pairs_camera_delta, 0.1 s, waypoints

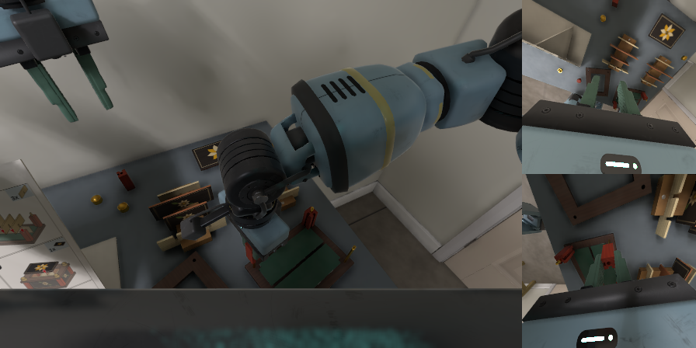R -14 128 451, -1 65 76, -62 -60 50, 20. L -228 -91 331, 0 65 76, 79 -47 40, 34. Base. Head 0 50. Camera 541, 0 -64 -76

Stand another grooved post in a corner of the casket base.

R: position x=+0 y=+11 z=+13 rotation rx=+0.1 ry=+0.0 rz=+0.0 grip=-20 | L: position x=+0 y=+0 z=+1 rotation rx=+0.5 ry=-0.4 rz=-0.3 | base forward=+0 left=+0 turn_left=+0.0 | head pan=+0.2 tilt=-0.1
